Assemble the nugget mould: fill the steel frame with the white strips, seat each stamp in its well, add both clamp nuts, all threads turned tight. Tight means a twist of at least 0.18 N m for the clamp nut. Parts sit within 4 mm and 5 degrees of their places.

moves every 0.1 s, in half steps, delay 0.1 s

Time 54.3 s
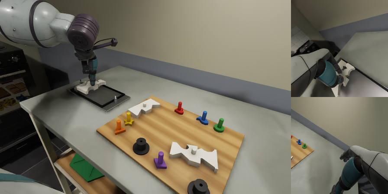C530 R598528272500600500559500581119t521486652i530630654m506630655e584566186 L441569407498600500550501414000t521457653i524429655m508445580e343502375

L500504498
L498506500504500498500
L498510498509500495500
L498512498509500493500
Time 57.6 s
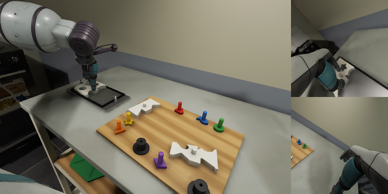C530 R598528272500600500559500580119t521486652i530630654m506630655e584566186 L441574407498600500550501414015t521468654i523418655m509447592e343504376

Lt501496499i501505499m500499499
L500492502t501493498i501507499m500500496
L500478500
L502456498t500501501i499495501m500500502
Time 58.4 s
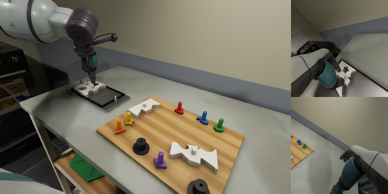C530 R598528272500600500559500581119t521486652i530630654m506630655e584566186 L445564403498600500546501411012t522465653i523419655m509446592e346498375

L580494428500528500500e557490512
L578498425500528500500e561486510
L578498425498528500500e565486509
L578500425498528498500e563492508
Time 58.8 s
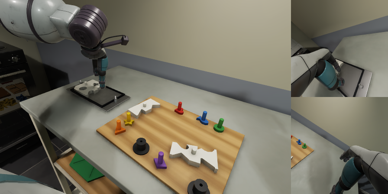C530 R598528272500600500559500580119t521486652i530630654m506630655e584566186 L461563388498600501527502404012t521465653i523419655m509446593e359496377

L580500426498528498500e568494507
L580500426498528498500e572496505
L580500426498528498500e572494503
L578500425498528498500e572496501
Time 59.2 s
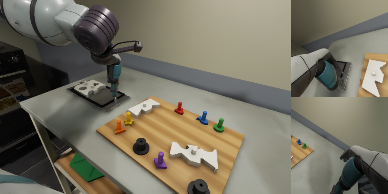C530 R598528272500600500559500580119t521486652i530630654m506630655e584566186 L478563373498600501508501400012t521465653i523419655m509446593e374494378

L578500425498528498500e572496499
L578500425498528498500e575500498
L578500425500528500500e579496494
L578502425500528500500e579498492
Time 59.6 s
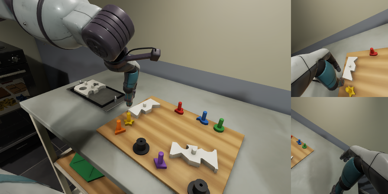C530 R598528272500600500559500580119t521486652i530630654m506630655e584566186 L494563357499600501488501401012t521465653i523419655m509446593e390493378

L580500426498528498500e573496489
L578500425498528498500
L578500425498528498500
L578500425498528498500e576504482
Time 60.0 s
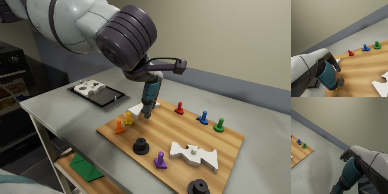C530 R598528272500600500559500580119t521486652i530630654m506630655e584566186 L510563342499600501468501405012t521465653i523419655m509446593e407493375

L578502427498528498500e577504478
L576506427498528498500e573506477
L573510431498526498500e571512477
L564512442498522498500e558510480
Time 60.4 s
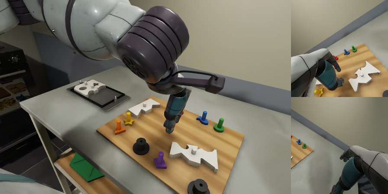C530 R598528272500600500559500580119t521486652i530630654m506630655e584566186 L526564326499600500450500413012t521465653i523419655m509446593e422494370

L551514455500518498500e546512485
L529518473500512498500
L513518487
L504512498498502498500
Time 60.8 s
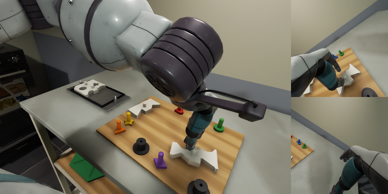C530 R598528272500600500559500580119t521486652i530630654m506630655e584566186 L535567318499600501441500419012t521465653i523419655m509446593e430496367

hold
hold
hold
L500504498
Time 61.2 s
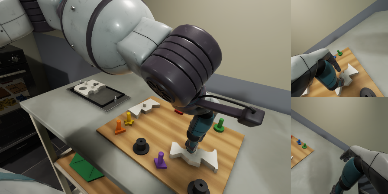C530 R598528272500600500559500581119t521486652i530630654m506630655e584566186 L535568318500600500440500420012t521465653i523419655m509446593e430497368

L500510498
L500514496
L500516498
L500518498
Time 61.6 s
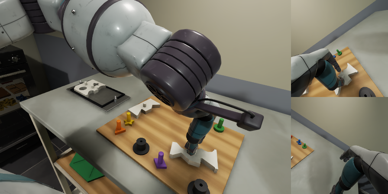C530 R598528272500600500559500580119t521486652i530630654m506630655e584566186 L535570317500600500440500420012t521465653i523419655m509446593e430498368

L500516500e503530506
L500512500e501538510
L500510500e505538509
Le504520502
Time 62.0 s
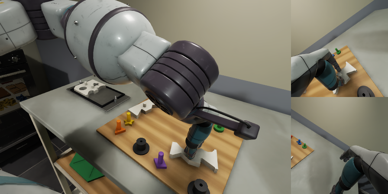C530 R598528272500600500559500581119t521486652i530630654m506630655e584566186 L535573317500600500440500420012t521465653i523419655m509446593e431505369

hold
hold
hold
Lt500499500i500501500
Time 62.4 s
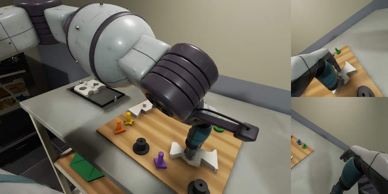C530 R598528272500600500559500581119t521486652i530630654m506630655e584566186 L536574317500600500441500420011t522464653i523419655m509446593e431506369

Lt500495500i500504500
hold
Lt500496500i500505500
Lt500496500i501505500
Li501505500
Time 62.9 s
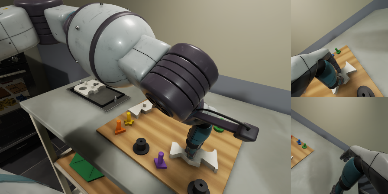C530 R598528272500600500559500580119t521486652i530630654m506630655e584566186 L536573317500600500441500420003t522459653i524424655m509446593e431506369

Lt500496500i501505500
Lt500501500i501505500
Li501506500
L500502500t500499500i500502500
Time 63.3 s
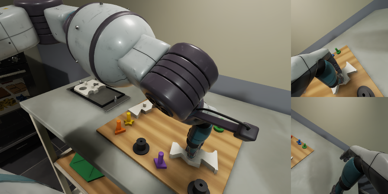C530 R598528272500600500559500580119t521486652i530630654m506630655e584566186 L536573317500600500441500420001t522459653i525429656m509446593e431506369

Lt500493499i500503499m500500499
Lt501489497i501506497m500500496
Li501507497
Lt501490497i501509497m500500496
Lm500500496
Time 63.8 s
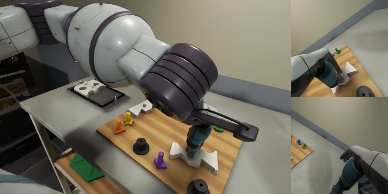C530 R598528272500600500559500580119t521486652i530630654m506630655e584566186 L535573317500600500440500420000t522457653i524429655m509446588e431506369

Lt501491498m500500496
Lm500500496
L500500500
L500490502m500500496
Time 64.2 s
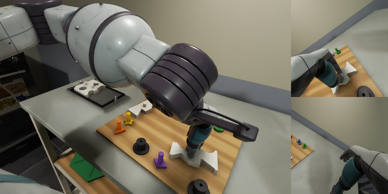C530 R598528272500600500559500580119t521486652i530630654m506630655e584566186 L535573317500600500440500420000t522457653i524429655m509446584e431506369

L498478504
L487460513500494500500
L471450525500488500500m500499498
L451450547500478500500e450466513
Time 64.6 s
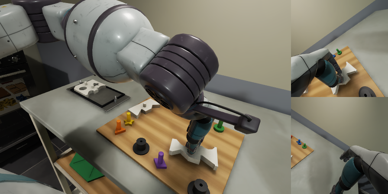C530 R598528272500600500559500581119t521486652i530630654m506630655e584566186 L534568319500600500443500418000t522456653i524429655m509446581e428503370

L433460566500470500500
L424472577500466502500
L420484580500464502500e423490524
L418494580500464502500e424490520
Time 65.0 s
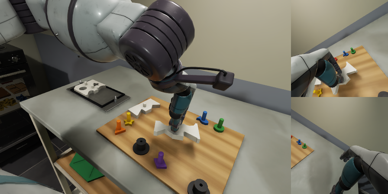C530 R598528272500600500559500581119t521486652i530630654m506630655e584566186 L520560332501600500461500408000t522456653i524429655m509445579e413499375

L418498580502464502500e423466510
L417500582502464502500e423454502
L417498582502464502500e421466504
L417498582500462502500e423488508
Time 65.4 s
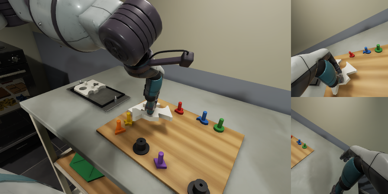C530 R598528272500600500559500581119t521486652i530630654m506630655e584566186 L503560349501600500485500401000t522456653i524429655m509445579e396493377

L417502582500462502500e427496507
L417500582502462502500e428462493
L418500580502464502500e427462491
L418496580502464502500e430478493
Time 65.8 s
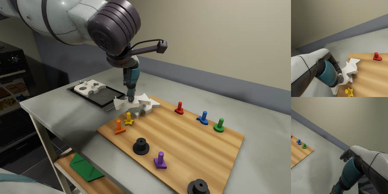C530 R598528272500600500559500581119t521486652i530630654m506630655e584566186 L486560366500600500512500401000t522456653i524429655m509445579e381488377

L418502580500464502500e432502499
L419502582502464500500e434508499
L417506582502464502500e438514500
L420510578502464502500e444514498
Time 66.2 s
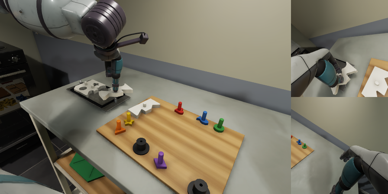C530 R598528272500600500559500581119t521486652i530630654m506630655e584566186 L467560384500600501539500408000t522456653i524429655m509445579e366490376

L422516575500464502500e448518499
L435526564500470502500e458518500
L451532549502478502500e472518501
R500500500 L473532527502488502500e488508501
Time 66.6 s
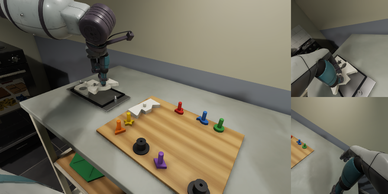C530 R598528272500600500559500581119t521486652i530630654m506630655e584566186 L455564397500600500557500418000t522456653i524429655m509445579e357493376

L489524511e500494498
L498514502
L500504500502500500500
L500500500
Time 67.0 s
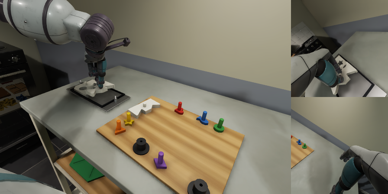C530 R598528272500600500559500580119t521486652i530630654m506630655e584566186 L452569399499600500560501420000t522456653i524429655m509445579e357493376

hold
hold
L500500500500502498500
L500502500502502496500
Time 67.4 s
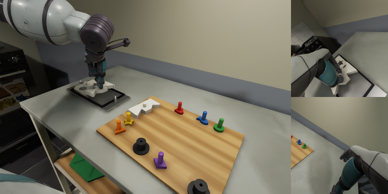C530 R598528272500600500559500581119t521486652i530630654m506630655e584566186 L452569399499600501560501420000t522456653i524429655m509445579e357493376

L498504500502502496500
hold
L500504500
L500504498
